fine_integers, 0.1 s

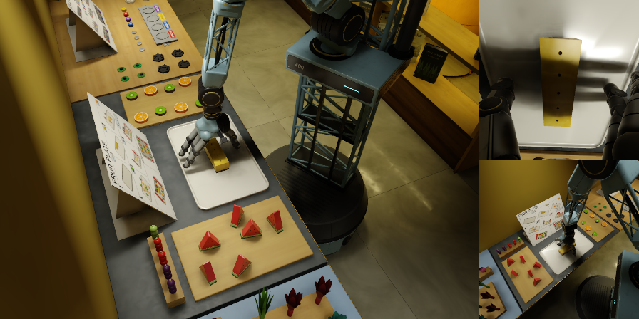R 514 -174 43, 0 0 -100, 87 -49 0, 152, tips 0 -88 178, 30 115 165, 0 87 179, -30 113 166. Base. Camera 1249 510 1129, -52 -41 -75, -61 79 0
51448,-17391,4275,27119,15852,-32,15185,0,-8775,17786,3034,11455,16524,0,8740,17924,-3034,11326,16595,0,0,0

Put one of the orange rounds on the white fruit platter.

51443,-17404,4278,27117,15871,-33,15230,0,-9172,17616,3034,12461,15692,0,9082,17809,-3034,12470,15672,-5,0,4
